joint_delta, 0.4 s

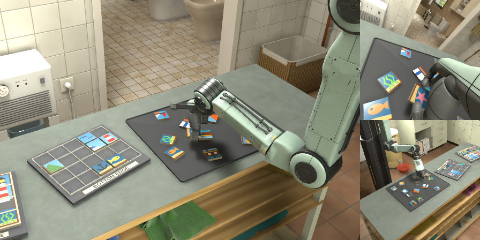R joints 12 -4 108 -25 -77 46, 513 -159 49, 4 2 -100, 54 -84 0, 26, tips 22 25 129, 22 86 131, 8 54 76, -13 52 67. Torso joints 742. Base. Camera -22 860 891, 41 -71 -57, -85 -52 4

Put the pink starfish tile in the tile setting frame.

R472496503581554363485t500509498i501492497m500499501r500500500 B500500500
